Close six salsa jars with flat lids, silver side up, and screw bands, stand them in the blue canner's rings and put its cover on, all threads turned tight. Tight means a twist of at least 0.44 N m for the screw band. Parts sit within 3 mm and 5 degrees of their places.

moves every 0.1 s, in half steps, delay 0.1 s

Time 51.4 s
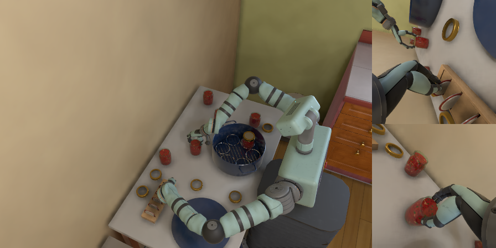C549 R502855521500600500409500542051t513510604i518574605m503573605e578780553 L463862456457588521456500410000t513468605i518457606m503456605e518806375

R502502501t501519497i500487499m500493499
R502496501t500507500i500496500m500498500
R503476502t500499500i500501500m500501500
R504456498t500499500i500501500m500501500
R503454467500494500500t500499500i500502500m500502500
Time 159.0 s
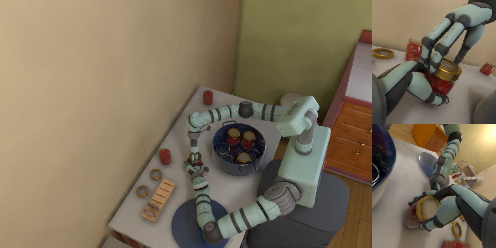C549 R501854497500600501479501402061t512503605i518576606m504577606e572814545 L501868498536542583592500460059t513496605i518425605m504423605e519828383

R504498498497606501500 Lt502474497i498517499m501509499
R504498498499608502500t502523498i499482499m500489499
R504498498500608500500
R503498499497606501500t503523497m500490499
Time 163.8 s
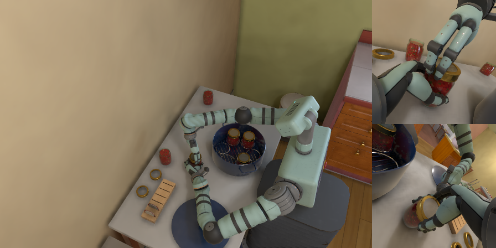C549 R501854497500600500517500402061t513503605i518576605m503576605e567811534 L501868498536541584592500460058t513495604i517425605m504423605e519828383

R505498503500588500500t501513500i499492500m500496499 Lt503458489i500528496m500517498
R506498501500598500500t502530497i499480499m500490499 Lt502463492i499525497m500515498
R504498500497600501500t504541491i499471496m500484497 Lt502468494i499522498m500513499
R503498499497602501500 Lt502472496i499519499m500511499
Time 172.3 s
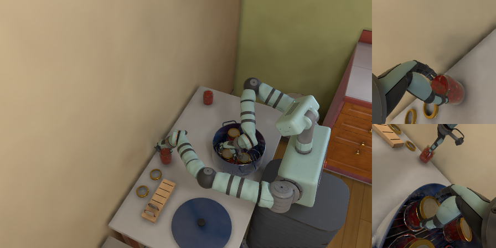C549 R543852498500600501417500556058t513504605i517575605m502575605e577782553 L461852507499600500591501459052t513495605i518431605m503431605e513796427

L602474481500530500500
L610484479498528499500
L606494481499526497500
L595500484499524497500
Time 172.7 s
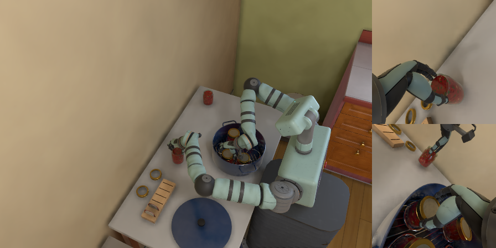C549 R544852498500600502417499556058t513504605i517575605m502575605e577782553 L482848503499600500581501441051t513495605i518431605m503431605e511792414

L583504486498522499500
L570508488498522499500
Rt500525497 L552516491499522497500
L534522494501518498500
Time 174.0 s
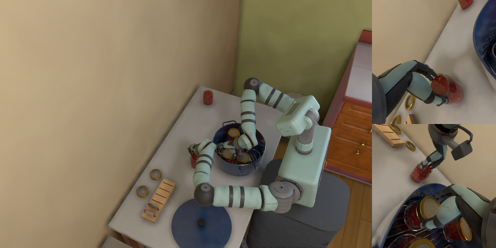C549 R544852498500600502417499556058t512504605i517575605m502575605e577782553 L502856500500600500565500424052t512496605i518431605m503431605e511795409

L501456498501504503500i500498500m500498500
L491448481497520510500t500501500i500498500m500498500
L479454457494536518500t500502500i500497500m500497500e504472449
L463470429492544521500t500507500i500491500m500490500
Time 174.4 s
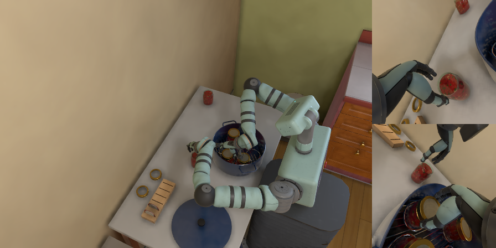C549 R544852498500600501417499556058t512504605i517575605m502575605e577782553 L500848497495600498556501417056t512497605i518429605m503429605e511791406

L449486410494544522500t500505500
L443496404496540519500t500502500m501494500
L442500401494536518500
L442504401495532516500
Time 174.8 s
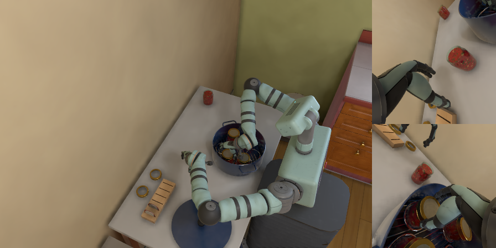C549 R543852498500600502417499556058t512504605i517575605m502575605e577782553 L486845474478597499524504403070t512502605i518421605m503420606e516789382

L443506404496530514500
L443508404498530515500
L443510404497530517500
L440512405497532517500
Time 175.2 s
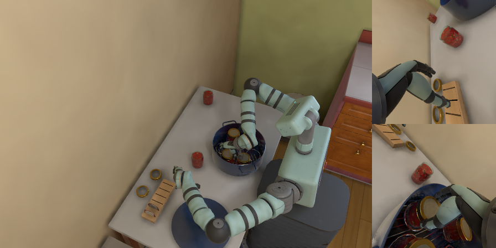C549 R543852498500600502417499556058t512504605i517575605m502575605e577782553 L473848453467594504502505400070t512502605i518420605m504420606e523792367

L441514407499534518500
L444518414501536519500
L447520425500538521500
L456520444501536519500
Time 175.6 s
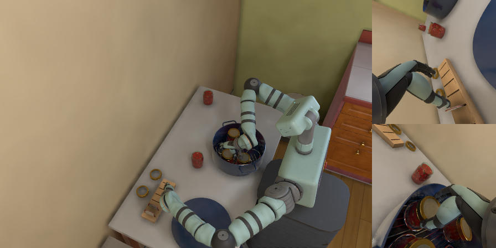C549 R543852498500600502417499556058t512504605i517575605m502575605e577782553 L461851436458590512478503402070t512502605i518420605m504420606e526797361

L468520463500532516500
L479518481499524513500
L488512493499514509500
L497504501500506504500
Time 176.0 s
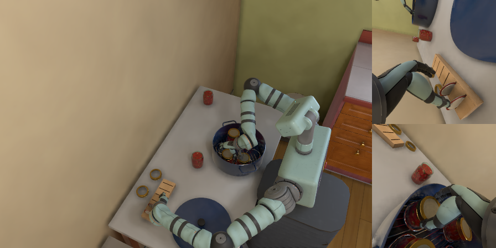C549 R543852498500600502417499556058t512504605i517575605m502575605e577782553 L454856429453585523457500410070t512502605i518420605m504420606e524805363

hold
hold
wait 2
Rt502525498
L502496501
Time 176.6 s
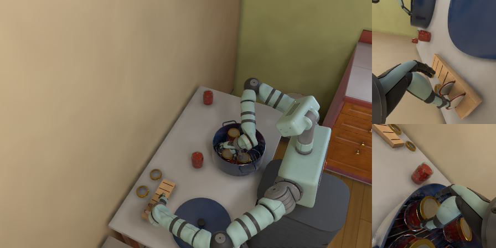C549 R543852498500600502417499556058t512504605i517575605m502575605e577782553 L454857429452585523456500410070t512502605i518420605m504420606e524805363

L501496503
L502496504
hold
hold
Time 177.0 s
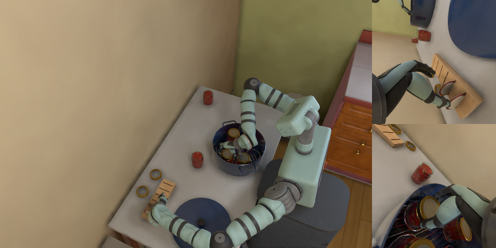C549 R543852498500600502417499556058t512504605i517575605m502575605e577782553 L453857429452585523456500410070t512502605i518420605m504420606e524806364

hold
Rt501513500i499492500m501495500 Lt500496500i500506500m500505500
R503494499t500499500i500499500m500499500 Lt500490500i500511500m500511500
R503474499i500501500m500501500 Lt500490500i500512500m500511500
R504452505499496502500t500499500i500502500m500502500 Lt500490500i500512500m500512500
R506442525496478500500t500499500i500503500m500503500 Lt500490500i500512500m500512500
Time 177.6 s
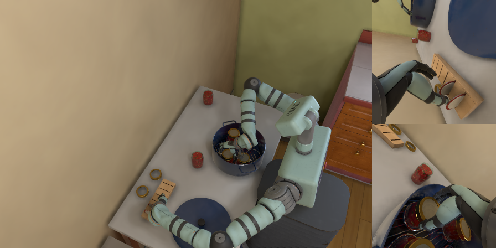C549 R543848498500600502417499555061t512502605i517576605m502575605e579779554 L453857429452585523456500410049t512493605i518432605m504430606e524806364

R511444548492458498500t500494500i500507500m500508500e579528598 Lt500491500i500505500m500511500
R514452578491450499500t500489499i500511499m501512500 Lt500490500i500505500m500506500
R517460598494452499500t500490499i501510499m501511500 Lt500499499m500502499
R520464609498454499500 Lt501491498i499510498m500505498
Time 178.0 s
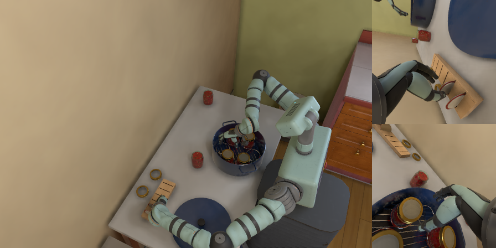C549 R545838508501600497405502532075t512496605i517583605m502583606e594783571 L453857429452585523456500410030t512483605i518440605m504442606e524806364

R519466611502456501500 Lt500496500i500502500m500501500
R517470605503458502500 Lt501492499i500504499m500502500
R517472598505458503500 Lt500501501i500497501m500499501
R515476581505462503500 Lt500501500
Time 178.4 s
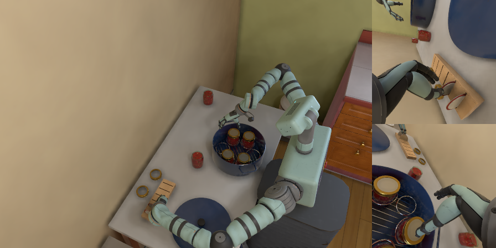C549 R549831534502600498400502496081t512490603i518589604m503590606e630787586 L453857429452585523456500410018t513476604i518446605m504444605e524806364

R512480563505470503500
R507486543503480502500
R505490526502490501500
R505492512
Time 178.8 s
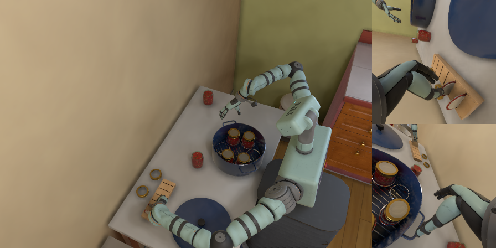C549 R550827547500600500403500476081t512490603i518589604m503590606e639786586 L453857429452585523456500410022t513477604i517444606m504444605e524806364

hold
hold
hold
hold
L497508505t500498501i500504500m500503500
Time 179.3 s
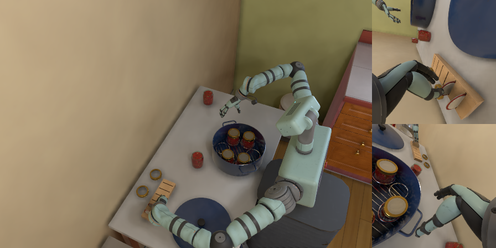C549 R550827548500600500403500476081t512490603i518589604m503590606e639786586 L453857429452585523456500410022t513478604i517444606m504444605e524806364

L491520507t500496501i500506500m500505500e490530517
L490524506500502500500t500495500i500506500m500506500
L493520508t500494500i500506500m500506500
L497508505t500494500i500506500m500506500
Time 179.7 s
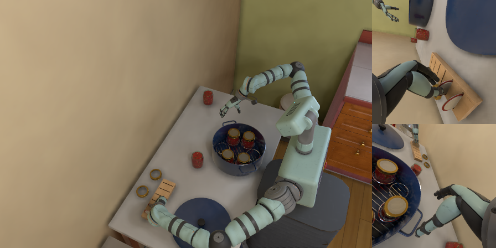C549 R550827548500600500403500476081t512490603i518589604m503590606e639786586 L451861431453585524455500411012t513474605i517449606m504449606e522811367

Lt500495500i500507500m500506500
Lt500494500i500506500m500506500
Lt500494499i500505499m500505499
Lt500496499m500501499
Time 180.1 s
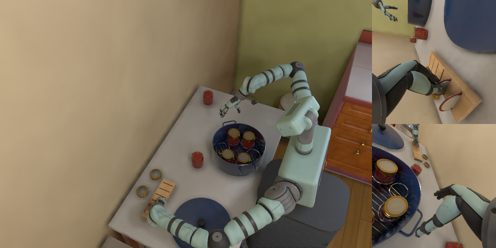C549 R550827548500600500403500476081t512490603i518589604m503590606e639786586 L451862431453585524455500411001t513469605i518455606m504455606e522811367

Lt500493497i500506498m500501498
hold
hold
L503492499i499505498
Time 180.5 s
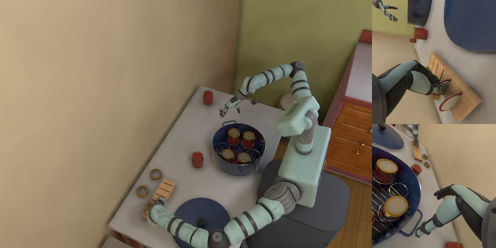C549 R550827548500600500403500476081t512490603i518589604m503590606e639786586 L451862431453585524455500411000t513468605i518456606m504455605e522811367

L503486499
L503478499
L503474499
L503470499
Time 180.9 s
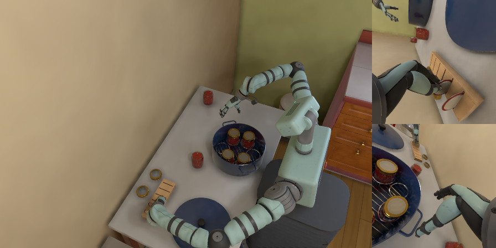C549 R550827548500600500403500476081t512490603i518589604m503590606e639786586 L451859431453585524455500410000t513468605i518456606m504455605e522809367

L503466499
L503460502
L509454508503500499500
L528452531511496490500
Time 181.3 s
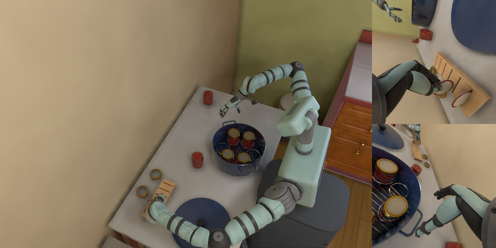C549 R550827548500600500403500476081t512490603i518589604m503590606e639786586 L451853431452585524455500411000t513468605i518456606m504455605e522807366

L549452559518494481500
L564460577521494475500
L570470585521494475500
L575476590522496478500
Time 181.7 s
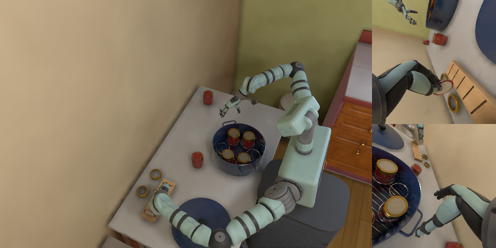C549 R550827548500600500403500476081t512490603i518589604m503590606e639786586 L462844445464587533461518410000t513468605i518456606m504455605e523805365

L576478591521498480500
L576482591519498479500t502494498
L576486591520500477500
L576488591523500476500e486528531
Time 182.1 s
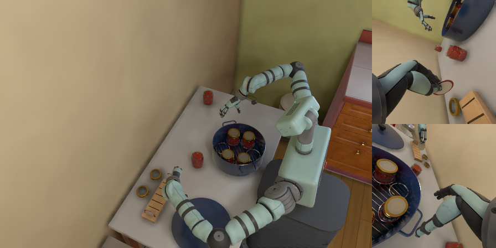C549 R550827548500600500403500476081t512490603i518589604m503590606e639786586 L477840463475587543466534412000t513468605i518456606m504455605e522807367

L576492591527500474500e486536536
L572498586529502471500e490562541
L564504577531502467500e496586542
L549510559531502467500e509600540
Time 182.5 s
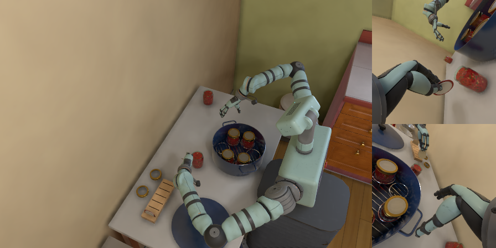C549 R551827548500600500403500476081t512490603i518589604m503590606e639786586 L495839486494579561477559422000t513468604i518457606m504455605e519819376

L536516542529502471500e522608538
L521518524522502478500e526590531
L511518509513502487500e523562520
L504510500506500494500
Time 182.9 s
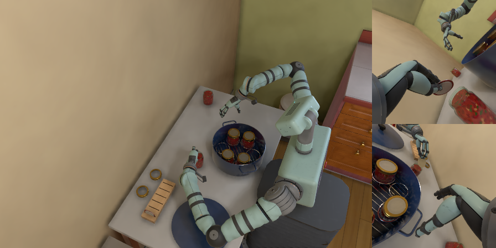C549 R550827548500600500403500476081t512490603i518589604m503590606e639786586 L501842495510566575489575435000t513468604i518457606m504455605e524838382

hold
hold
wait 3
L502498497
hold
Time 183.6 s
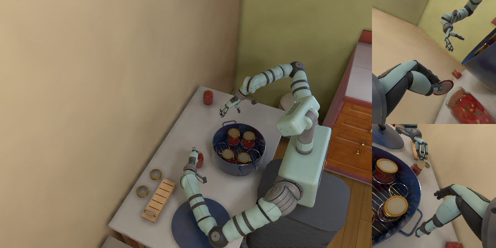C549 R550827548500600500403500476081t512490603i518589604m503590606e639786586 L501843495510565576490576436000t513468604i518457606m504455605e524839382

hold
hold
L509500508500496496500
L516502516501494491500
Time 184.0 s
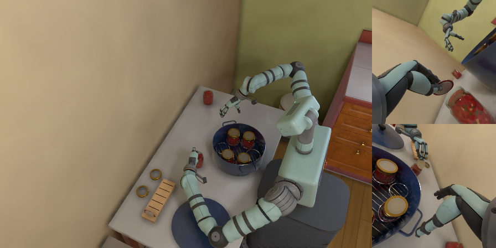C549 R550827548500600500403500476081t512490603i518589604m503590606e639786586 L502844495510564576492576436000t513468604i518457606m504455605e525839382

L512504512
L504508500499498497500
L501508494t501493498m500501500
L501508491
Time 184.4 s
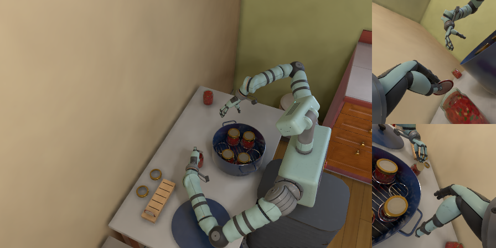C549 R550827548500600500403500476081t512490603i518589604m503590606e639786586 L503846496511564576496577436000t513468604i518457606m504455605e525840382

L499508490
L501508491
L501504494
hold
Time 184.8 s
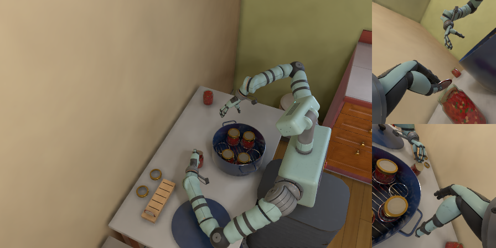C549 R550827548500600500403500476081t512490603i518589604m503590606e639786586 L503848495511564576496577436000t513468605i518457606m504455605e526841382

hold
L501498498499500502500t501495499i500503499
L501498498496500502500t500498500i500501500m500501500
L501500498493500500500t500501500i500499500m500499500
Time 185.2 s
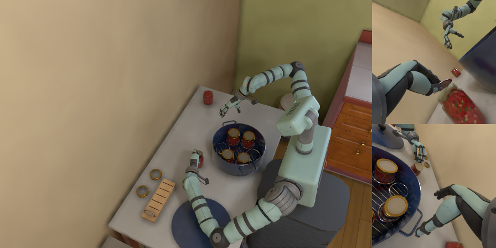C549 R550827548500600500403500476081t512490603i518589604m503590606e639786586 L503848495511565575496576435000t513468605i518456606m504455605e526842382

L501500498493500500500i500499500m500498500
L503498499490500501500t500502499i500496500m500497500
L503498499486500504500t500502499i500496500m500497500
L503496499485500503500t500505500i500490500m500494500
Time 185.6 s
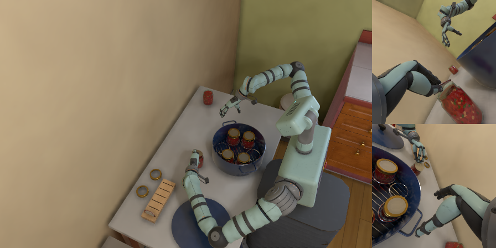C549 R550827548500600500403500476081t512490603i518589604m503590606e639786586 L503849495510570571495571430004t513471605i518457606m504452606e524838381

L502496497483500502500t500511500i500482499m500490500
L500494493485500503500t500515500i500480499m500486500
L498492487485500503500t500517500i500481499m500484500
L496490475487498502500t500517500i500483500m500483500
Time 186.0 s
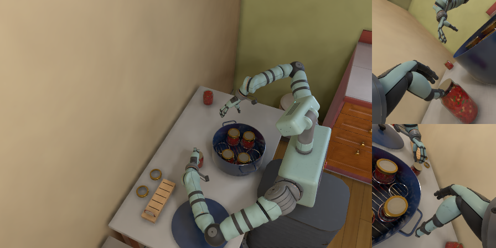C549 R550827548500600500403500476081t512490603i518589604m503590606e639786586 L503849493509579561494561421037t513486605i518436605m504437606e519826380

L487488462487494502500t500517500i500484500m500482500e496454475
L456498465477484503500t500517499i500486500m500482499e488434488
L421506472468478502500t500511499i500490500e481426512
L398514484467476501500i500494500m500494500e478448538
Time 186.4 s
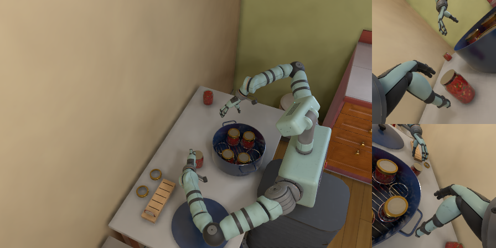C549 R551827547500600500403500476081t512490603i518589604m503590606e639786586 L495849487503586550500550414074t513504604i518418606m503418605e518817377

L386520493468478500500m500498500e477470556
L383526498470480499500
L383528501472480500500
L390530502470478499500
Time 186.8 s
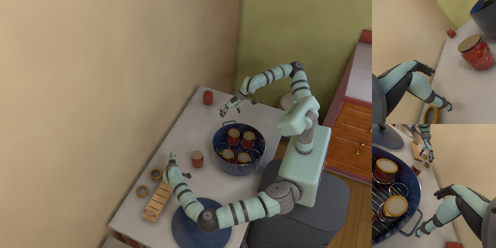C549 R550827548500600500403500476081t512490603i518589604m503590606e639786586 L467856484498596527517527405081t512507604i518414605m503414605e512809392

L398532503472478497500
L419534503472480497500
R503498499 L444536504474482496500
L470530503480486498500
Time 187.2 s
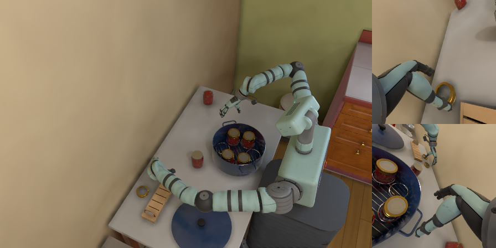C549 R550827548500600500403500476081t512490603i518589604m503590606e639786586 L448864484499600506532506405081t512507604i518414605m503414605e512811415

L490522501487490499500
L500510500
hold
hold
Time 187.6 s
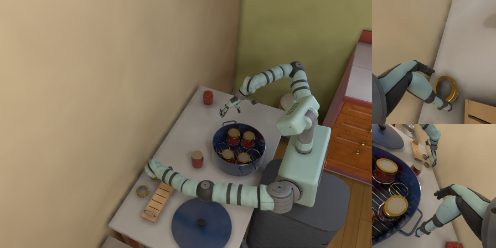C549 R551827548500600500403500476081t512490603i518589604m503590606e639786586 L446867484500600500536500407081t512507604i518414605m503414605e513811422

hold
hold
hold
L506498497
hold
